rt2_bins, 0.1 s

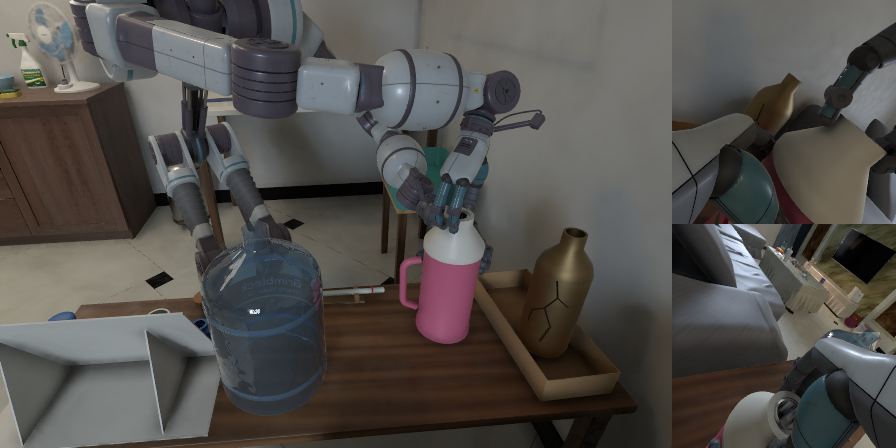R 758 230 302, 2 0 -100, 17 -99 0, 55, tips 20 19 153, 30 94 154, 6 95 154. L 745 247 185, 55 -77 -33, -81 -58 1, 110, tips 21 9 153, 30 -122 155, 6 -121 155. Camera 1177 -389 696, -70 51 -50, 60 80 -2

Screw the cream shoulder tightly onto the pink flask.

0 128 128 129 128 129 108 169 129 128 129 128 128 128 128 128 128 128 128 128 128 128 128 50 128 128 128 128 128 128 128 128 128
